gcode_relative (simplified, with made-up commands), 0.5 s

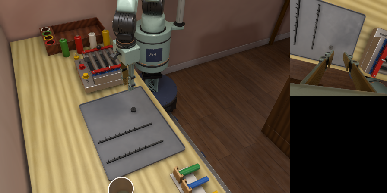R 721 -223 158, -2 0 -100, -89 -45 2, 43. Base. Camera 1701 -249 980, -73 8 -68, 11 99 0

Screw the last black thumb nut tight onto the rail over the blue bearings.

G91 G1 X40.9 Y15.5 Z-66.7 A-0.2 B0.2 C14.1 S42.9
